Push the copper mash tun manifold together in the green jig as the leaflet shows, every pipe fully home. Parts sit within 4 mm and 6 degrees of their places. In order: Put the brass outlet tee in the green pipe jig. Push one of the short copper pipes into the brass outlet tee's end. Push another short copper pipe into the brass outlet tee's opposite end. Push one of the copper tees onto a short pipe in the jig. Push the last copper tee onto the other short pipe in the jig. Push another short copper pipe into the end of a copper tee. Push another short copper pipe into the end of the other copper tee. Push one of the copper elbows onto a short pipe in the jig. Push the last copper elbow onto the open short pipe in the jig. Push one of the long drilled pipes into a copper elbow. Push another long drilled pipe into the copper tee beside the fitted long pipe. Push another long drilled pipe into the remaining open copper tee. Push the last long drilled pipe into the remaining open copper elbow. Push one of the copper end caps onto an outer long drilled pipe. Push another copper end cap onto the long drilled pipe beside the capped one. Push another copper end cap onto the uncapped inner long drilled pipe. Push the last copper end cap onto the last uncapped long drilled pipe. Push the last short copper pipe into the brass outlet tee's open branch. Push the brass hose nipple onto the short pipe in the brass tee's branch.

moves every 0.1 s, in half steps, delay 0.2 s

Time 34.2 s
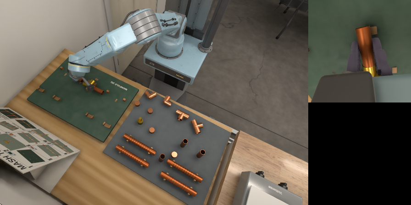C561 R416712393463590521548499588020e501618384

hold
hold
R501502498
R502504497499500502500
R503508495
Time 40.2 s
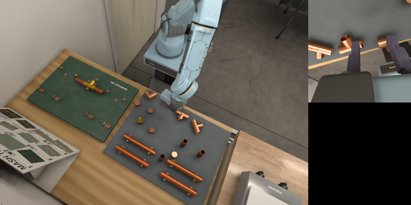C561 R543706346498600498418499558043e554594400

R537514489502488497500
R516506494501494498500
hold
hold
hold
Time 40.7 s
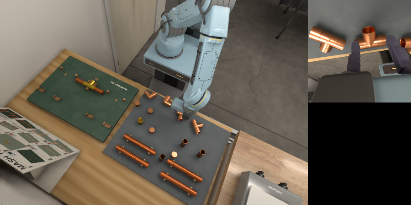C561 R552709343500600500412500548043e558597396

R500504500500502500500
R503510500500504500500
R503522500500504500500
R501530498500504500500
R497532500
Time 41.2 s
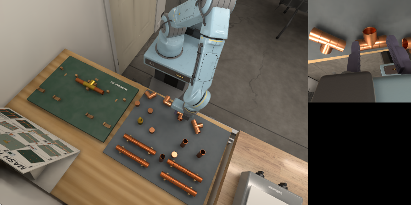C561 R552712343500600500413500550043e558599395

R495528504
R494518505
R494508505
hold
hold
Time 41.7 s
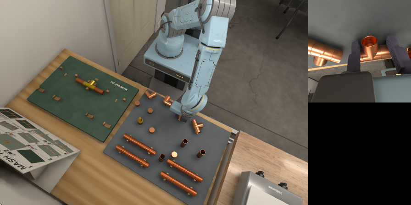C561 R551718344500600500414500551043e558602391

hold
R500500500498500499460
R500500500498500499460
R500500500500500500460
hold
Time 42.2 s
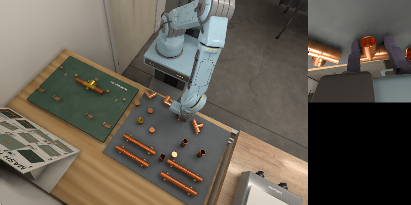C561 R551718344500600500414501551029e557601391

hold
hold
hold
hold
R498494499
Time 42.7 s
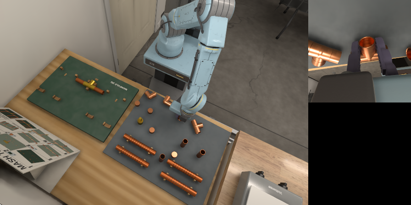C561 R551718344500600500414500551025e557601391

R498484499
R493470503
R484460506
R461458514
R437460520
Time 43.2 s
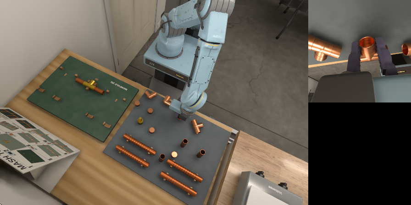C561 R549712344500600500414500551025e556598395

R412466529
R394476536
R388484539502500501500
R385486539
R384490541
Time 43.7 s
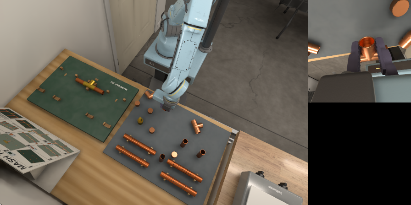C561 R525704352500600500414500551025e542591402

R382492540500498500500
R386496538
R382496540e443502509
R384496541
R387496540
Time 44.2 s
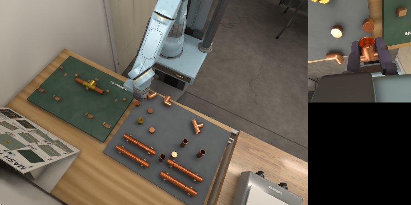C561 R493702363500600500413500550025e525590406

R382498540
R382498540
R382496540500498500500
R385496539
R385498539
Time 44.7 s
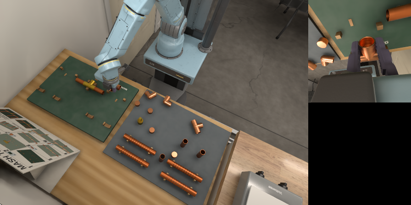C561 R461701374500600500413500549025e507593409

R385498539502500501500
R385498539
R382500540
R388502539
R394508536500500500500e437544507
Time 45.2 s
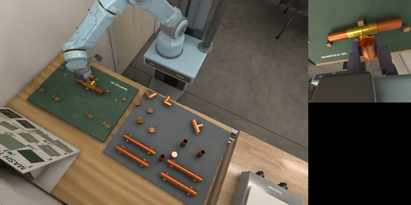C561 R429701385500600500413500549025e488601412

R416522529
R440536519
R466542510
R487544505
R498534499
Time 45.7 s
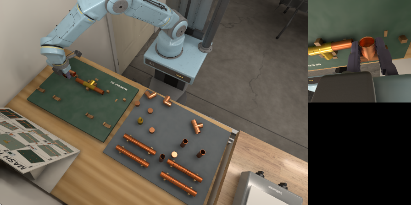C561 R408708392500600500413500549025e473612413

R501520498
R503510500
hold
hold
hold
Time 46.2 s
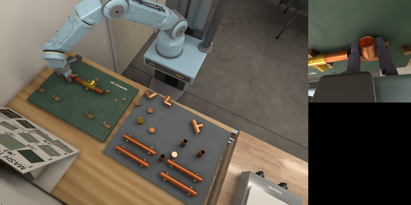C561 R409713392500600500413500549025e471615412

hold
R501502498
R504504498
R505508496
R505508496
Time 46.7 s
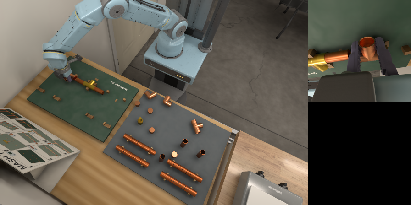C561 R409713392500600500413500549025e471615412

R507506497
R508504496
R509502494
R511500495
R511500495
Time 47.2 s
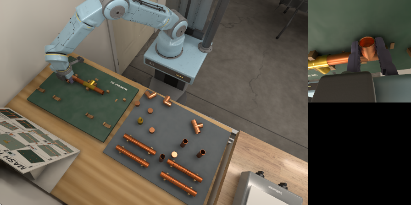C561 R411715391500600500413500549025e472615411

R511500495
R509500497
R509500497
R507500497
R505500496
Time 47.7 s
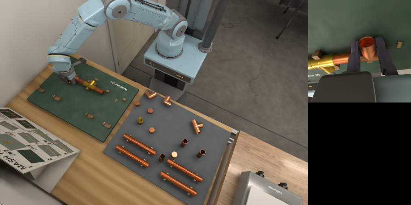C561 R414715389500600500413500549025e474614410

hold
hold
R503500500500500497511
hold
R500500500500500500500
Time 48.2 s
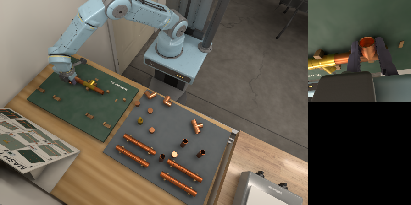C561 R414715389500600500413500549028e474614410

hold
hold
hold
R501500498
R501496498
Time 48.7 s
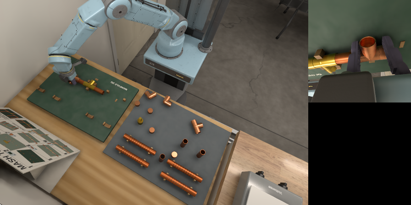C561 R414715389500600500413500549037e474614410

R502488497
R502476497
R505460496500498500500
R513452495500494500500
R534456490500486500500
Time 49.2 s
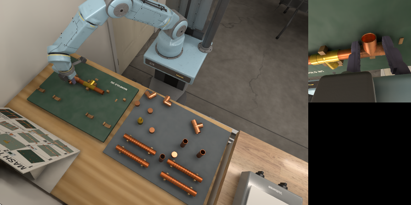C561 R415710388500600500412500548037e476611411

R556464483500476500500
R579478474500464500500
R601492468500456500500
R610500467501452498500
R617502465501448498503
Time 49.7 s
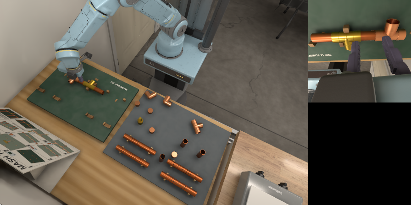C561 R432702383500600500403500524037e488600413

R614502465500450500500
R614502465498450499500
R614502465500450497500
R616504463501450498500e553482491
R616504463500450500500e554484489
